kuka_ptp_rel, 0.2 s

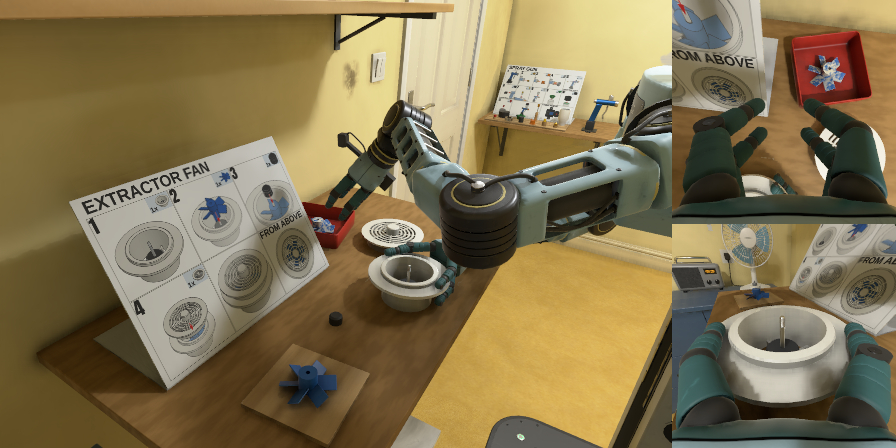R joints 8 0 -52 87 -112 18 -153, 404 223 43, 38 92 -11, 92 -39 1, 112, tips 20 -68 130, 19 70 129, -19 70 130, -19 -70 129. L joints 66 47 -66 106 -132 81 -31, 583 197 141, 55 2 -83, 7 -100 2, 39, tips 19 28 131, 19 -27 131, -19 -27 131, -19 28 131. Torso joints 724. Base. Camera 162 936 520, 45 -77 -45, -85 -52 2

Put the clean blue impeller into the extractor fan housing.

L: PTP_REL {A1 -2.01, A2 9.22, A3 2.26, A4 8.23, A5 2.31, A6 1.11, A7 3.84}
L: GRIP(38.9)
